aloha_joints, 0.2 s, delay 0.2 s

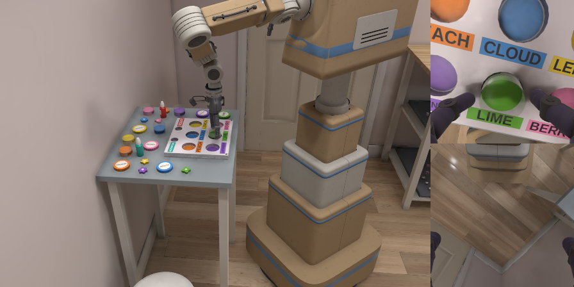R joints 118 -14 -90 89 -84 26 105, 283 29 1096, 0 0 -100, 0 100 0, 126, tips 0 -74 146, 0 74 147. L joints 48 88 -95 127 -50 -27 -83, 153 443 823, 0 0 -100, 93 -37 0, 58, tips 0 37 146, 0 -37 147. Torso joints 563. Base. Camera -893 1078 1559, 72 -44 -54, -53 -85 -2
[0.843, 1.540, -1.655, 2.211, -0.866, -0.471, -1.451, 0.46, 0.000, 0.037, 0.146, 0.000, -0.037, 0.147, 2.055, -0.246, -1.564, 1.560, -1.458, 0.460, 1.834, 1.00, 0.000, -0.074, 0.146, 0.000, 0.074, 0.147, 0.563, 0.000, 0.000, 0.000]

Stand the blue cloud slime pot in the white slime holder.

[0.945, 1.566, -1.528, 2.163, -1.065, -0.360, -1.433, 0.46, 0.000, 0.038, 0.146, 0.000, -0.037, 0.147, 2.055, -0.247, -1.565, 1.557, -1.458, 0.461, 1.832, 1.00, 0.000, -0.074, 0.146, 0.000, 0.074, 0.147, 0.563, 0.000, 0.000, 0.000]
